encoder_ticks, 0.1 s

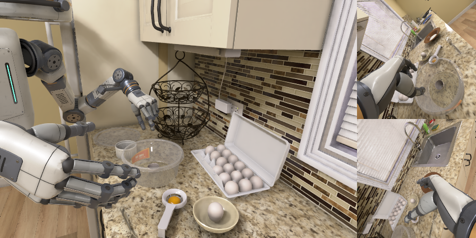R joints 29 19 1 117 -132 82 -97, 513 -95 320, 26 92 -28, 88 -35 -34, 96, tips 15 -12 123, 21 106 124, 4 106 125, -13 107 122, -28 104 102. L joints -18 28 45 129 73 -80 -40, 352 314 177, 34 -4 -94, -80 51 -31, 35, tips 15 -12 125, 15 -82 125, 6 -44 74, -10 -40 66, -22 -39 60. Torso joints 720. Camera 710 -327 477, -33 88 -34, 93 36 3
2377,2260,2054,3381,549,2978,949,96,15,-12,123,21,106,124,4,106,125,-13,107,122,-28,104,102,1846,2364,2555,3518,2875,1140,1595,35,15,-12,125,15,-82,125,6,-44,74,-10,-40,66,-22,-39,60,720

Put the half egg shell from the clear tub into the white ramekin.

2377,2260,2054,3381,549,2978,949,96,15,-12,123,21,106,124,4,106,125,-13,107,122,-28,104,102,1836,2369,2464,3521,2805,1179,1503,36,15,-12,125,15,-82,125,6,-44,74,-10,-40,66,-21,-39,60,720
